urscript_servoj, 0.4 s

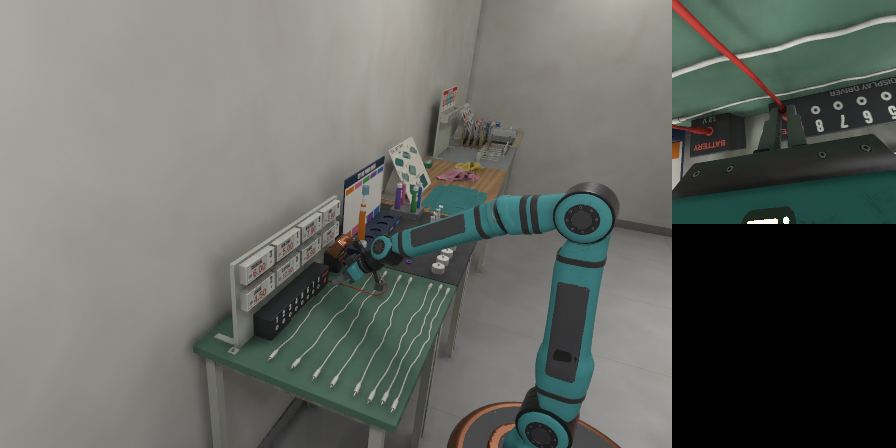R joints 23 0 123 36 13 -43, 711 -246 42, 71 -16 -68, 22 98 0, 9. Base. Camera 470 1011 795, 18 -90 -39, -97 -22 5
servoj([0.4058, 0.0007, 2.1388, 0.6270, 0.2345, -0.7431])
rq_move(233)
set_base([0.000, 0.000, 0.0000])

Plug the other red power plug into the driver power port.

servoj([0.4050, 0.0078, 2.1345, 0.6387, 0.2307, -0.7546])
rq_move(255)
set_base([0.000, 0.000, 0.0002])
